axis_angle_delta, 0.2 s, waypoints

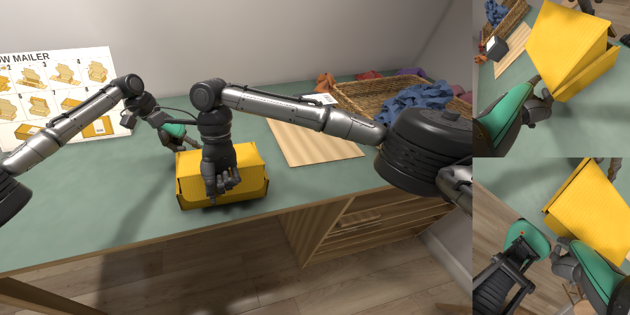R 355 35 951, -82 -21 -53, 51 14 -85, 0, tips 30 83 85, 23 132 109, 5 40 64, -10 38 58, -14 29 74. L 585 199 877, -3 21 -98, -14 97 21, 0, tips 31 -81 85, 26 -144 96, 5 -40 64, -10 -38 58, -13 -30 80. Base. Head 0 41. Camera 121 0 1338, 69 0 -72, 0 -100 0

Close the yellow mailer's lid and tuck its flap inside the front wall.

right position: 1.0 0.2 3.0; rotation: 0.43 -0.90 -0.12 1.7; thumb: 0.0 0.0 0.0; index: 0.7 0.2 -0.2; middle: 0.0 0.0 0.0; ring: 0.0 -0.1 0.0; little: 0.3 0.1 -0.1
left position: -0.1 -0.1 0.0; rotation: 0.13 -0.05 -0.99 0.7; thumb: -0.1 -0.3 -0.1; index: 0.3 -0.1 -0.3; middle: 0.0 0.0 0.0; ring: 0.0 0.1 0.1; little: 0.3 0.1 -0.1
base: 0.0 0.0 -0.1
